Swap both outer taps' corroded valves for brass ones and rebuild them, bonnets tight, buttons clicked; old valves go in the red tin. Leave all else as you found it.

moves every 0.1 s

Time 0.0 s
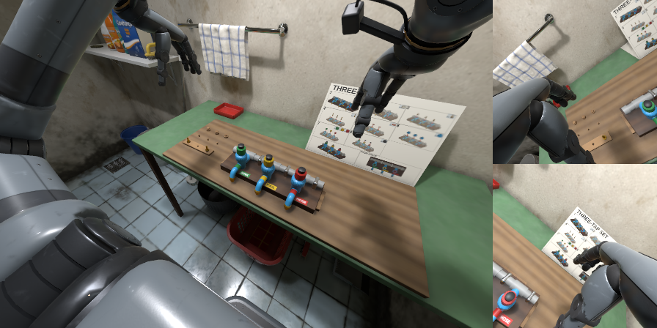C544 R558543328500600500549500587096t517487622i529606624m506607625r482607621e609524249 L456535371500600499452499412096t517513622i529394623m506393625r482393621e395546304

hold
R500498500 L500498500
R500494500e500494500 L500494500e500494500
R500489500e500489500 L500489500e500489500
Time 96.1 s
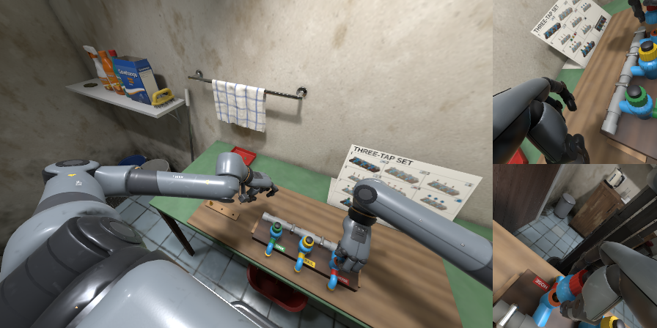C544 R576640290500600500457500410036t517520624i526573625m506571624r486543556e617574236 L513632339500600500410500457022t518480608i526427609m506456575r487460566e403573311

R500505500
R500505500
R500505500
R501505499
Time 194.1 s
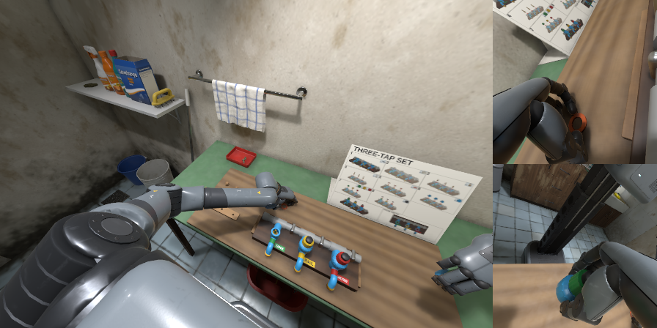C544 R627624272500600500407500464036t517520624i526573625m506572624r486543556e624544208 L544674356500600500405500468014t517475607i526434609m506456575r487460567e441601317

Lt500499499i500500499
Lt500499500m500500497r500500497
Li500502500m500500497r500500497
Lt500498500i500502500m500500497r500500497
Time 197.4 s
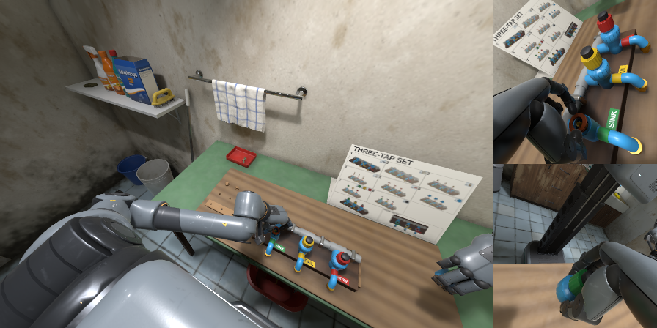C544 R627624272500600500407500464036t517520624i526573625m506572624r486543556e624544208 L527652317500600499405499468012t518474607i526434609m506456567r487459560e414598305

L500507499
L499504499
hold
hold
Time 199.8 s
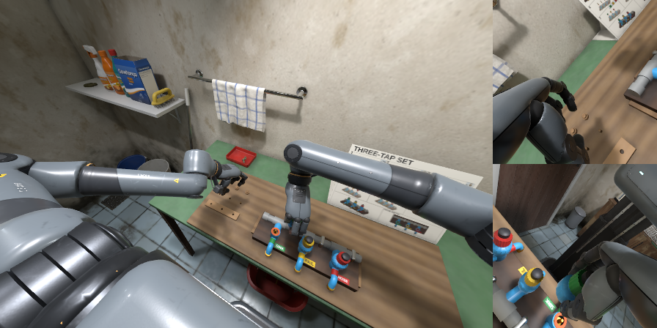C544 R539624310500600500482500402036t517520624i526573625m506572624r486543556e592557272 L487631350500600500427500432022t517481607i526427609m506456574r487460566e390554296

R469519513501484500500 L456500529500491501500
R483531507501485500500 L459500527500492501500
R494530503501489500500 L467499521500494500500
R500522500501493500500 L478499514501495500500e497498493
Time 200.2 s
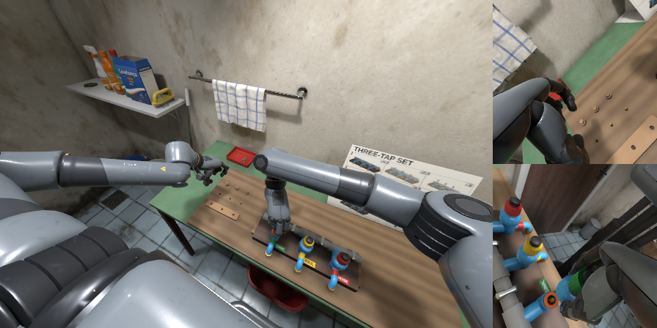C544 R527635315500600499506499400036t517520624i526573625m506572624r486543556e579563278 L467632363501600499436500423022t517481607i526427609m506456574r487460566e388547291

R502511499 L489499507e499498497
R501504499
hold
hold
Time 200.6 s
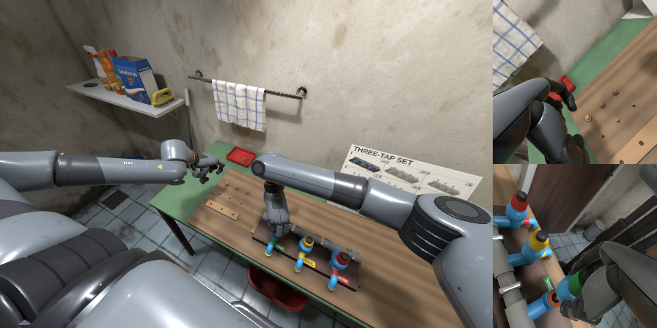C544 R527638316500600500508500400036t517520624i526573625m506572624r486543556e578564279 L464631365500600500438500421022t517481607i526427609m506456574r487460566e388546291

hold
R500502500
R500504500
R500505500500499500500
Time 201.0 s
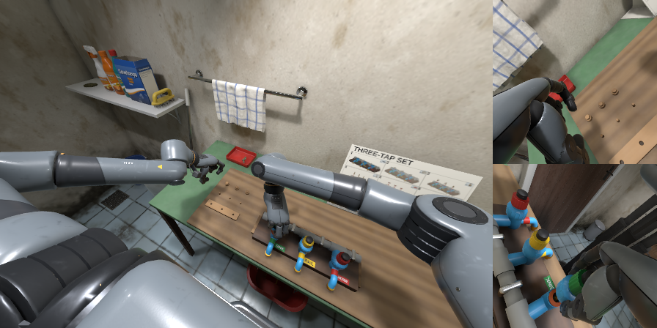C544 R527639316500600500508500400036t517520624i526573625m506572624r486543556e578565279 L464631365500600500438500421022t517481607i526427609m506456574r487460566e388546291

R501505500
R501506500
R500506500
R500505500
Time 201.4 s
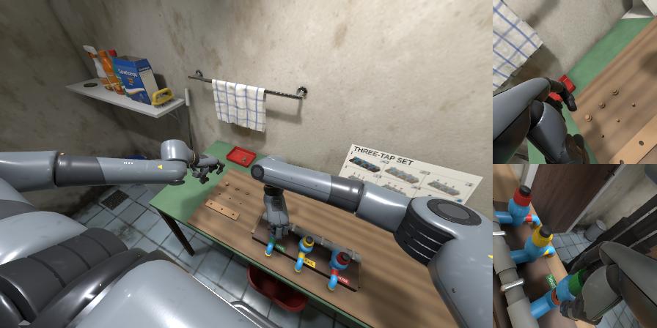C544 R528642316500600500509500400036t517520624i526573625m506572624r486543556e577566278 L464632365500600500438500421022t517481607i526427609m506456574r487460566e388546291

R500505500
R500505500
R500505500
R500505500
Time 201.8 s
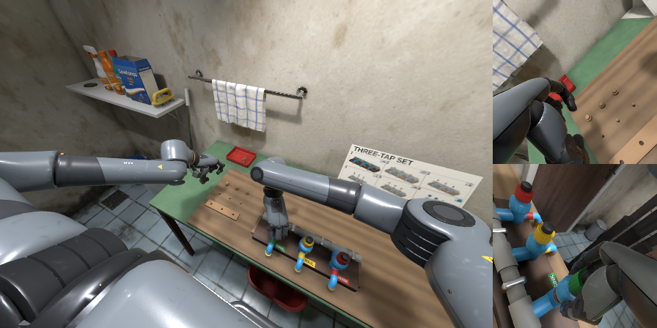C544 R528645316500600500509500400036t517520624i526573625m506572624r486543556e576568278 L464632365500600500438500421022t517481607i526427609m506456574r487460566e388546291

R500506499
R501505499e498499501
R501505500
hold
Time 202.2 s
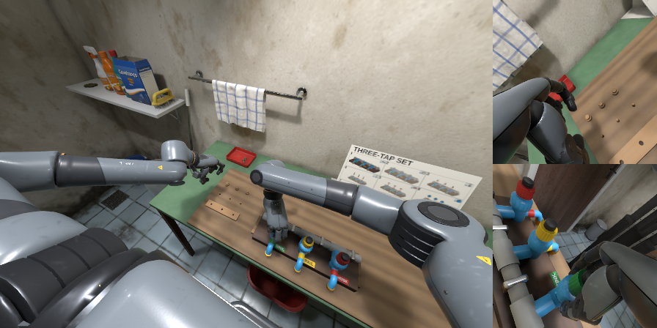C544 R528647316500600500509500400036t517520624i526573625m506572624r486543556e575568278 L464632365500600500438500421022t517481607i526427609m506456574r487460566e388546291

hold
hold
R501500500
R501501499
R500502499
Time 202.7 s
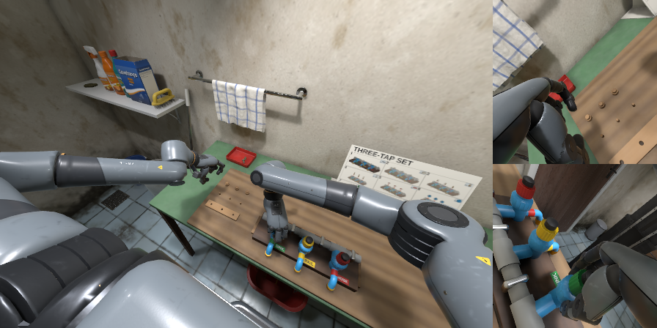C544 R528648316500600500509500400036t517520624i526573625m506572624r486543556e575569278 L464632365500600500438500421022t517481607i526427609m506456574r487460566e388546291

R500502500
R500503500
R500503500
R500503500
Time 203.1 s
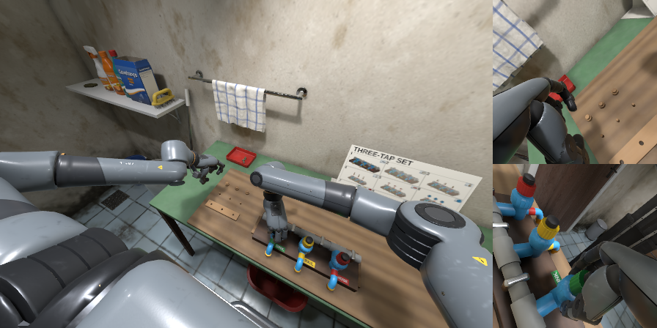C544 R528649316500600500509500400036t517520624i526573625m506572624r486543556e575569278 L464632365500600500438500421022t517481607i526427609m506456574r487460566e388546291

R501503500
R500499500
R500499500
hold
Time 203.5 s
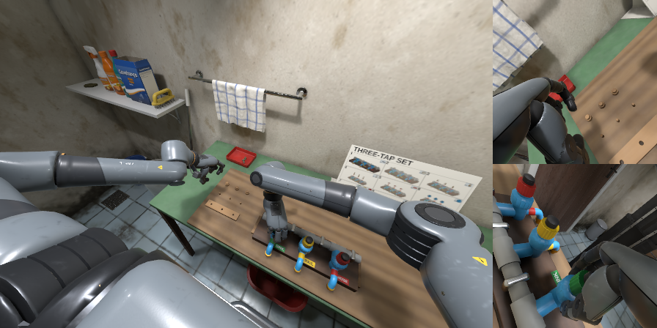C544 R528649316500600500509500400036t517520624i526573625m506572624r486543556e575569278 L464632365500600500438500421022t517481607i526427609m506456574r487460566e388546291

hold
hold
hold
Rt501519496i500489498m499493498
R501498500
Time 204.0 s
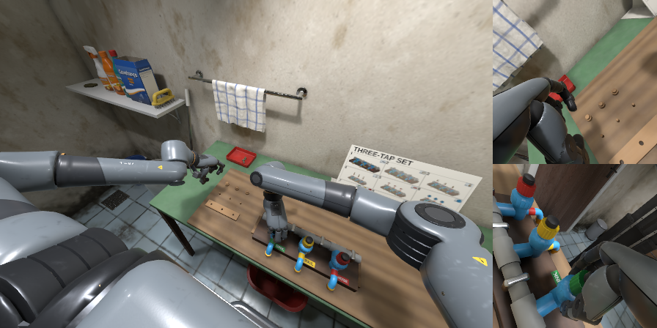C544 R528649316500600500509500400036t517520624i526573625m506572624r486543556e575569278 L464632365500600500438500421022t517481607i526427609m506456574r487460566e388546291

R500497499
R500496499
hold
hold
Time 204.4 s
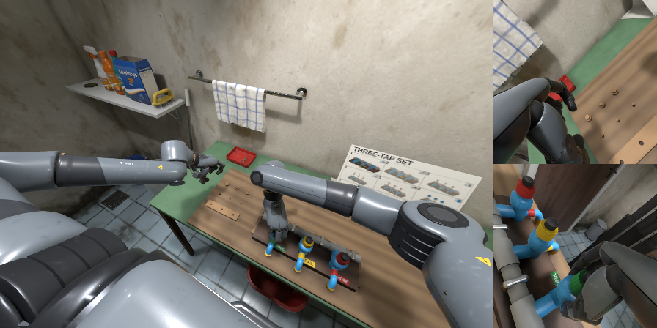C544 R528648316500600500509500400036t516520624i526573625m506572624r486543556e576569278 L464632365500600500438500421022t517481607i526427609m506456574r487460566e388546291

R500500499
R500502499
R500503499
R500503500
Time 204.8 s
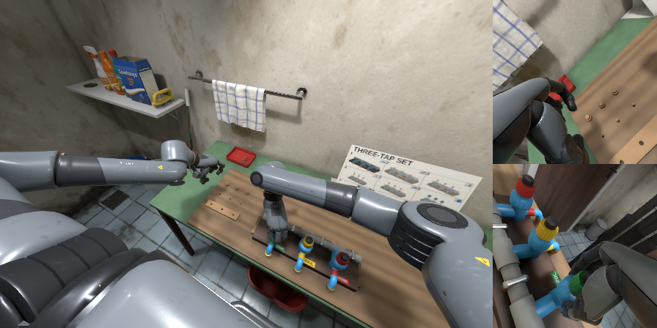C544 R528648315500600500509500400036t516520624i526573625m506572624r486543556e575569278 L464632365500600500438500421022t517481607i526427609m506456574r487460566e388546291

R500503500
R500503500
R500500500
Rt503519496i500489498m499492498
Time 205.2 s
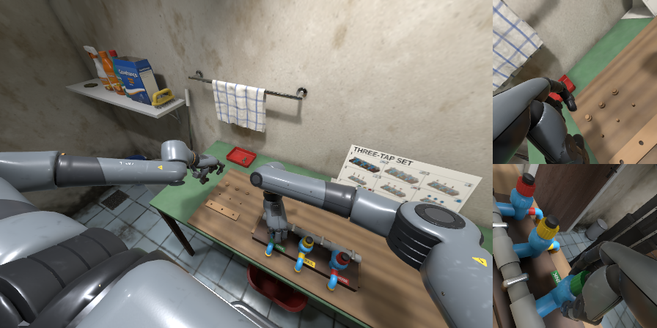C544 R528649316500600500509500400036t516520623i526573625m506572624r486543556e575570278 L464632365500600500438500421022t517481607i526427609m506456574r487460566e388546291

hold
hold
hold
hold
hold
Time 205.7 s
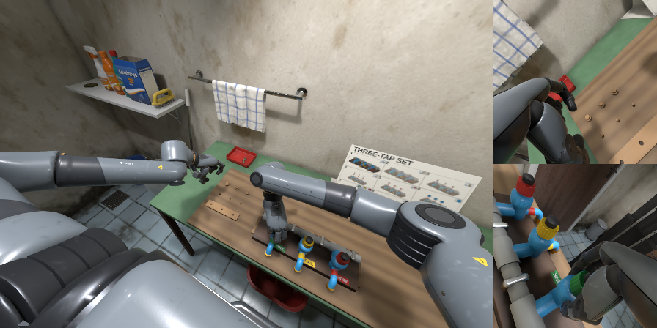C544 R528649315500600500509500400036t516520624i526573625m506572624r486543556e575570278 L464632365500600500438500421022t517481607i526427609m506456574r487460566e388546291

R500499499
R500497499
R500496500
R500496500
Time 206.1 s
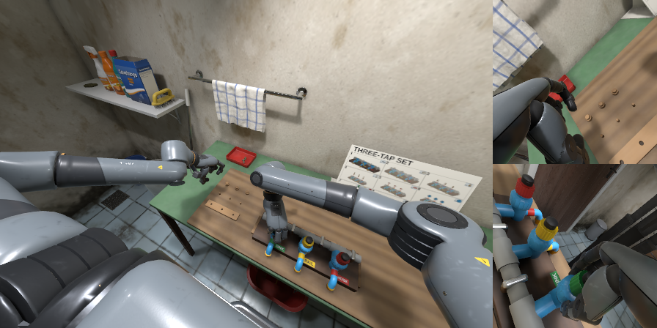C544 R528648315500600500509500400036t516520624i526573625m506572624r486543556e575569278 L464632365500600500438500421022t517481607i526427609m506456574r487460566e388546291

R501497500
R502499500
R501502501
R500503500
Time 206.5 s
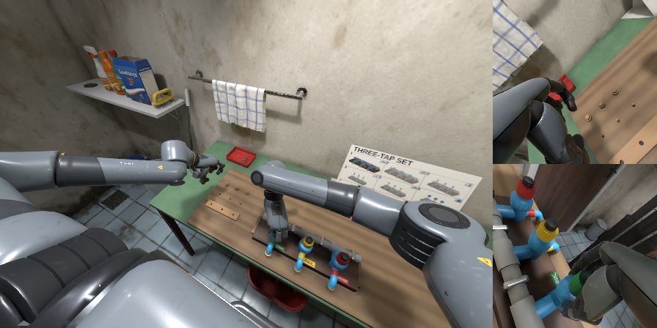C544 R528648316500600500509500400036t516520624i526573625m506572624r486543556e576569278 L464632365500600500438500421022t517481607i526427609m506456574r487460566e388546291

R500503500
R500503500t504519496m499492498
R500503500
R500500500
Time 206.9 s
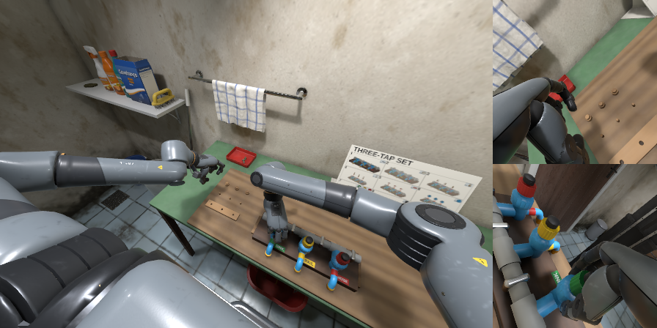C544 R528649316500600500509500400036t517520624i526573625m506572624r486543556e575570278 L464632365500600500438500421022t517481607i526427609m506456574r487460566e388546291

hold
hold
hold
hold
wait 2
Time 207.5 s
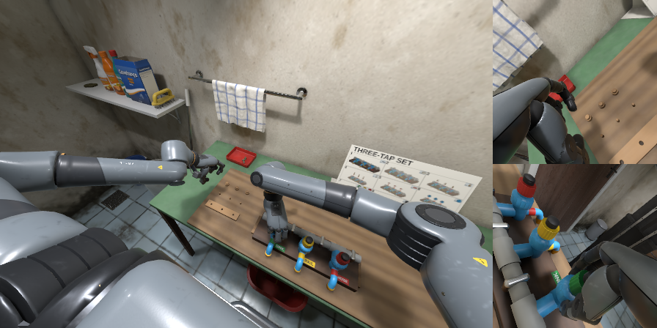C544 R528649316500600500509500400036t518520624i526573625m506572624r486543556e575570278 L464632365500600500438500421022t517481607i526427609m506456574r487460566e388546291

R501499499t501519496m499493498
R501497499
R500496500
R500496500
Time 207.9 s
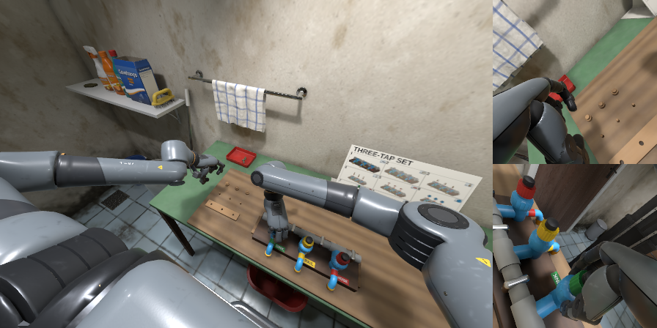C544 R528648315500600500509500400036t517520624i526573625m506572624r486543556e576569278 L464632365500600500438500421022t517481607i526427609m506456574r487460566e388546291

hold
R499499500
R499501501
R499503501
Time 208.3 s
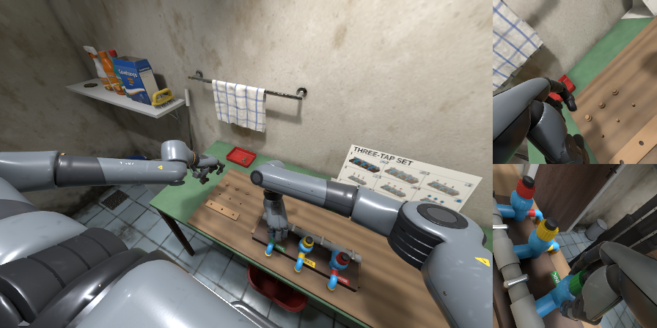C544 R528648316500600500509500400036t517520624i526573625m506572624r486543556e575569278 L464632365500600500438500421022t517481607i526427609m506456574r487460566e388546291

R500503500
R500503499
R500503500
R500504500
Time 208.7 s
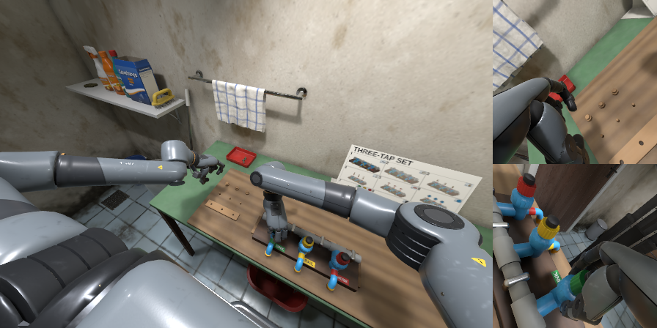C544 R528649316500600500509500400036t517520624i526573625m506572624r486543556e575570278 L464632365500600500438500421022t517481607i526427609m506456574r487460566e388546291

R500499499
R500499499
hold
hold
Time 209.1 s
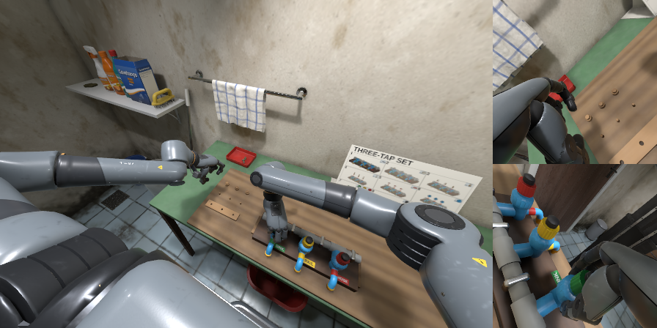C544 R528649316500600500509500400036t517520624i526573625m506572624r486543556e575570278 L464632365500600500438500421022t517481607i526427609m506456574r487460566e388546291

hold
hold
R500494500
R500489500
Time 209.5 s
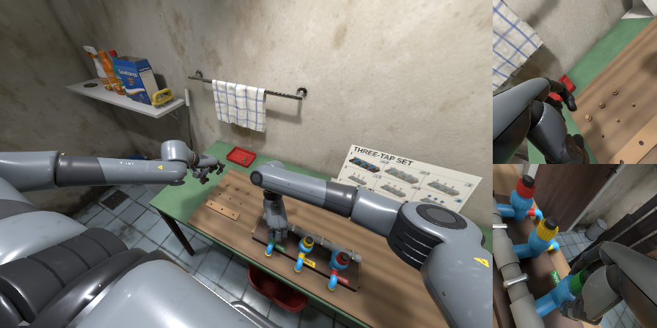C544 R528647316500600500509500400036t517520624i526573625m506572624r486543556e575570278 L464632365500600500438500421022t517481607i526427609m506456574r487460566e388546291

R500485500
R499483500
R499482500
R498483500
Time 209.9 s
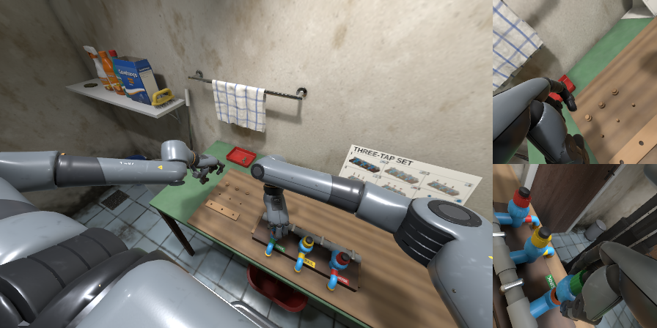C544 R527640316500600500509500400036t517520624i526573625m506572624r486543556e577567278 L464632365500600500438500421022t517481607i526427609m506456574r487460566e388546291

R499490500
hold
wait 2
R500500499
R500502499
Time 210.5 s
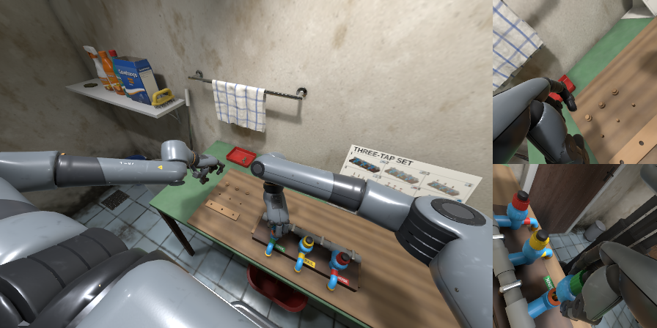C544 R527639316500600500509500400036t517520624i526573625m506572624r486543556e577566278 L464632365500600500438500421022t517481607i526427609m506456574r487460566e388546291

R501504499
R501506500
R501506500
R501505499
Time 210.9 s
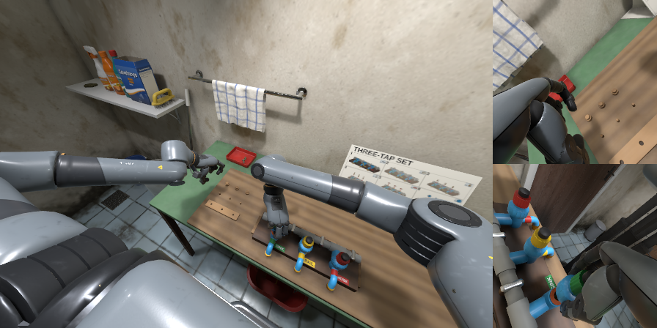C544 R528641316500600500509500400036t517520624i526573625m506572624r486543556e577567278 L464632365500600500438500421022t517481607i526427609m506456574r487460566e388546291

R501505499
R501505499
R501505499
R500505499
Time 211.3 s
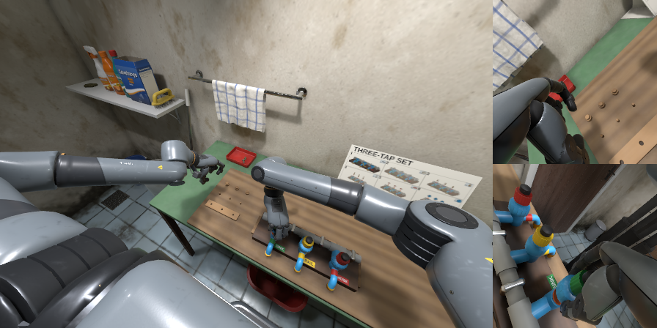C544 R528643315500600500509500400036t517520624i526573625m506572624r486543556e577568278 L464632365500600500438500421022t517481607i526427609m506456574r487460566e388546291

R500506500
R500506500
R500505500e498499501
R500505500
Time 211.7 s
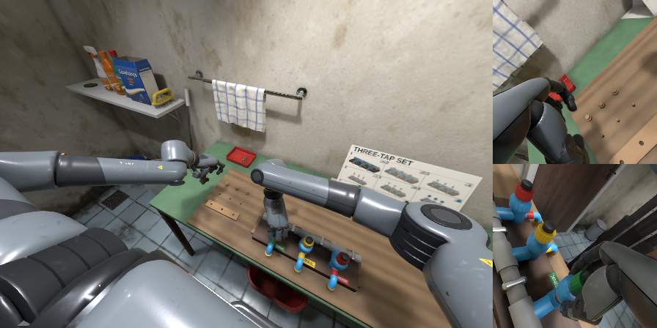C544 R528646315500600500509500400036t517520624i526573625m506572624r486543556e576569278 L464632365500600500438500421022t517481607i526427609m506456574r487460566e388546291

R500505500
hold
hold
hold
R501500499
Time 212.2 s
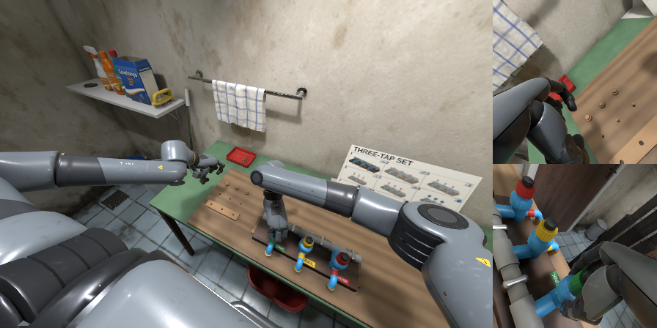C544 R528648315500600500509500400036t517520624i526573625m506572624r486543556e576570278 L464632365500600500438500421022t517481607i526427609m506456574r487460566e388546291

R501501499
R500502499
R500503500
R500503500
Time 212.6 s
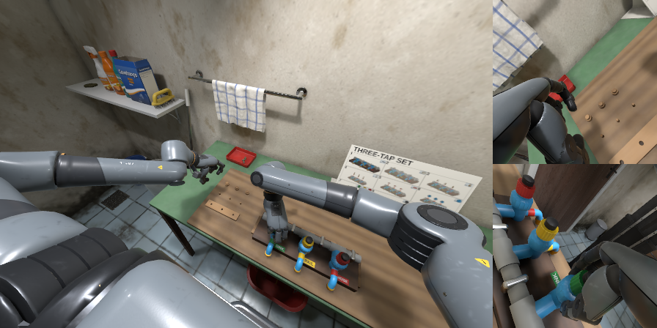C544 R528648315500600500509500400036t517520624i526573625m506572624r486543556e576570278 L464632365500600500438500421022t517481607i526427609m506456574r487460566e388546291

R500502500
R500502500
R500503500
R500499500
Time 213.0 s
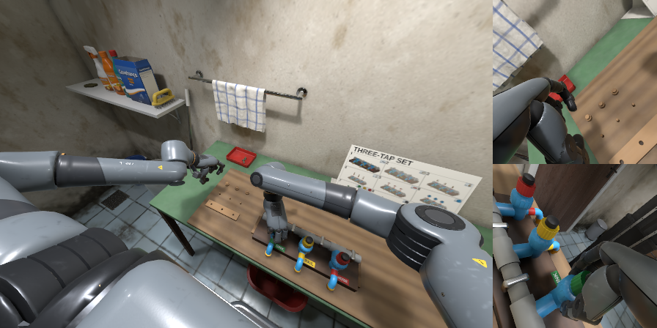C544 R528649315500600500509500400036t517520624i526573625m506572624r486543556e575571278 L464632365500600500438500421022t517481607i526427609m506456574r487460566e388546291

R501499500
hold
hold
hold
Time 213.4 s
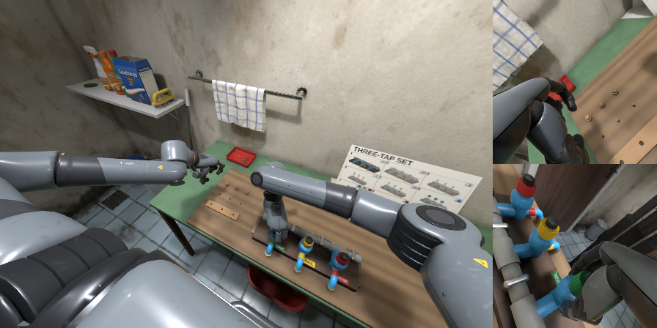C544 R528649315500600500509500400036t517520624i526573625m506572624r486543556e575570278 L464632365500600500438500421022t517481607i526427609m506456574r487460566e388546291

hold
hold
hold
R500498499i500489497m499492497
R500497499
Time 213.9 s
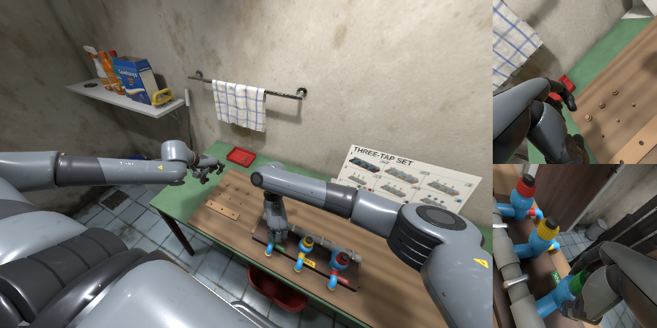C544 R528649315500600500509500400036t517520624i526573625m506572624r486543556e576570278 L464632365500600500438500421022t517481607i526427609m506456574r487460566e388546291

R500496500
R500497500
R500499499
R501501499
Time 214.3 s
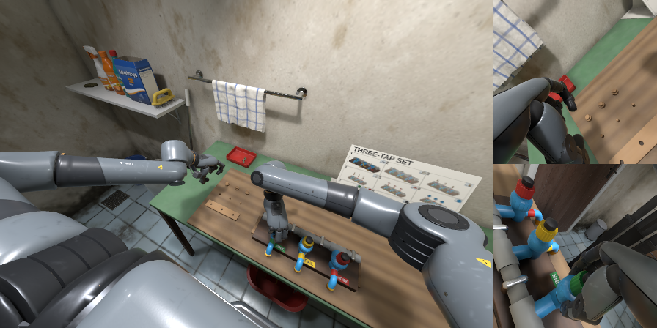C544 R528648315500600500509500400036t517520624i526573624m506572624r486543556e576570278 L464632365500600500438500421022t517481607i526427609m506456574r487460566e388546291

R501503499
R500503500
R500503500
R500503500
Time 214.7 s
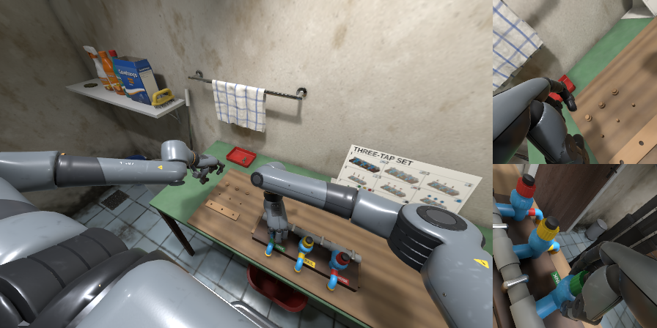C544 R528649315500600500509500400036t517520624i526573624m506572624r486543556e576571278 L464632365500600500438500421022t517481607i526427609m506456574r487460566e388546291

R500503500
R500499500
hold
R501500500
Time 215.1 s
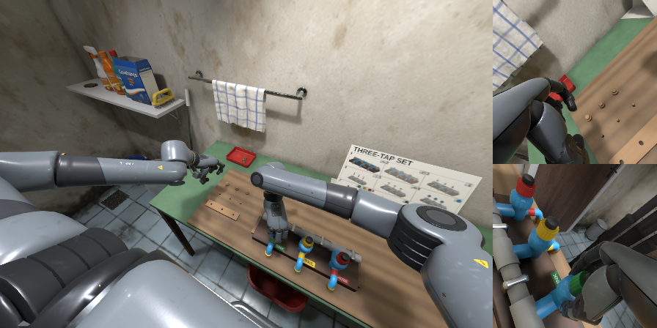C544 R528649315500600500509500400036t517520624i526573624m506571624r486543556e576571278 L464632365500600500438500421022t517481607i526427609m506456574r487460566e388546291

hold
hold
hold
hold
R500499500
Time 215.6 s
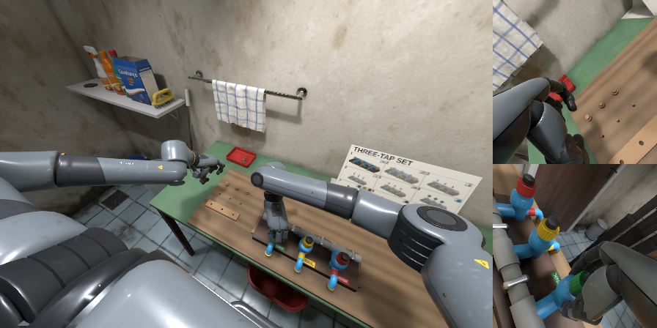C544 R528649315500600500509500400036t517520624i526573624m506571624r486543556e576571278 L464632365500600500438500421022t517481607i526427609m506456574r487460566e388546291

R500498500
R500496500
R500496499
R500497500
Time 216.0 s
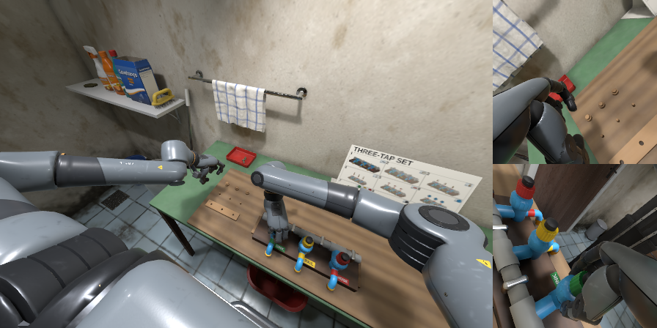C544 R528648315500600500509500400036t517520624i526573624m506571624r486543556e576570278 L464632365500600500438500421022t517481607i526427609m506456574r487460566e388546291

R500498502
R499500502
R499502501
R500503500
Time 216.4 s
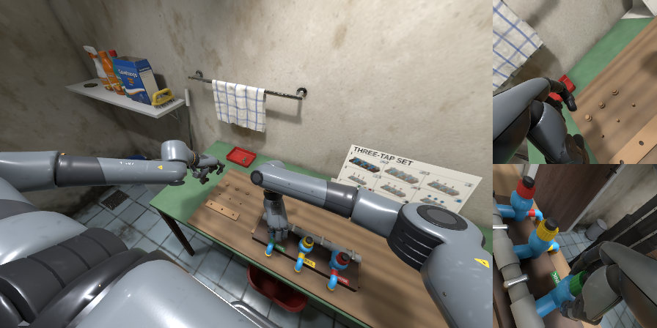C544 R528648316500600500509500400036t517520624i526573624m506571624r486543556e576570278 L464632365500600500438500421022t517481607i526427609m506456574r487460566e388546291

R501503499
R500502499
R500502500
R500503501
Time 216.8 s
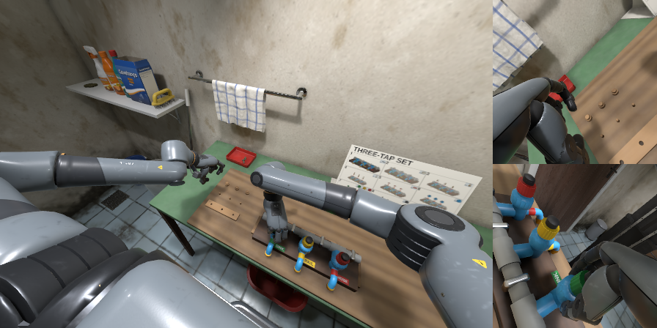C544 R528649316500600500509500400036t517520624i526573624m506571624r486543556e575571278 L464632365500600500438500421022t517481607i526427609m506456574r487460566e388546291

R500503501
R500499499
hold
hold
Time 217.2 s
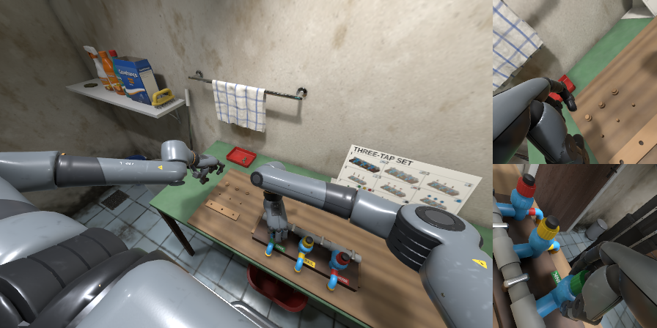C544 R528649316500600500509500400036t517520624i526573624m506571624r486543556e575571278 L464632365500600500438500421022t517481607i526427609m506456574r487460566e388546291

hold
hold
R500500500
hold
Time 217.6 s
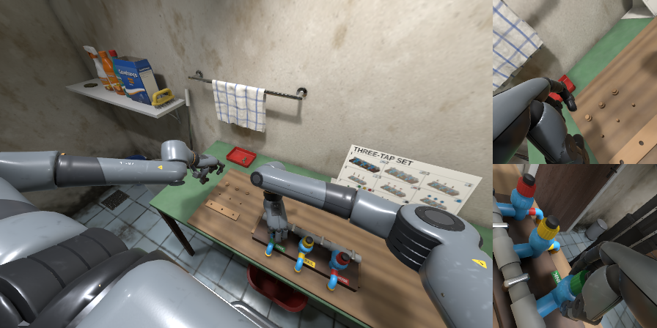C544 R528649316500600500509500400036t517520624i526573624m506571624r486543556e575571278 L464632365500600500438500421022t517481607i526427609m506456574r487460566e388546291

hold
R500499500
R500498500t502520496i500490499m499493498
R500496500
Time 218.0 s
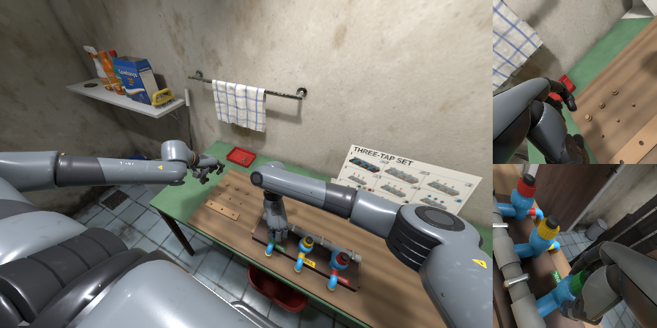C544 R528649316500600500509500400036t517520624i526573624m506572624r486543556e575571278 L464632365500600500438500421022t517481607i526427609m506456574r487460566e388546291

R500496499
Rt502519496i500489498m499492498
hold
R499501500
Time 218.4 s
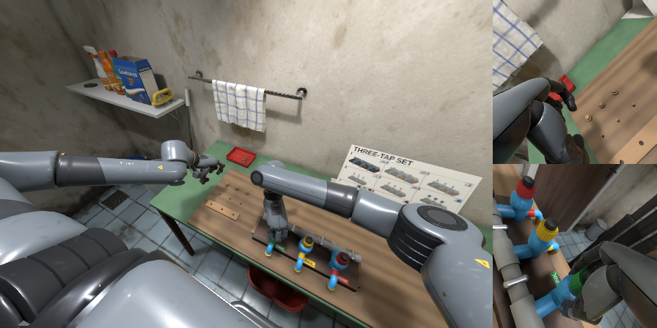C544 R528648316500600500509500400036t517521624i526574625m506572624r486543556e576570278 L464632365500600500438500421022t517481607i526427609m506456574r487460566e388546291

R499503500
R500503499
R500503500
R500503500
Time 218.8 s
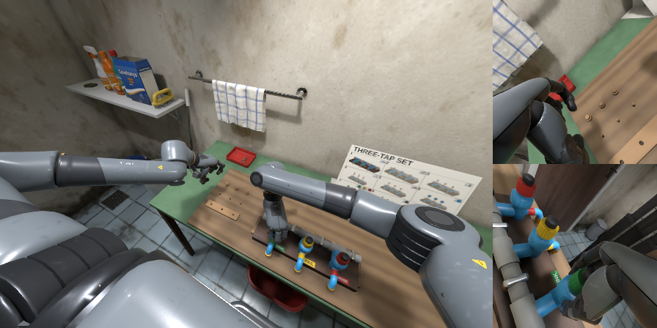C544 R528649315500600500509500400036t517521624i526574625m506572624r486543556e575571278 L464632365500600500438500421022t517481607i526427609m506456574r487460566e388546291

R500500500
hold
hold
hold
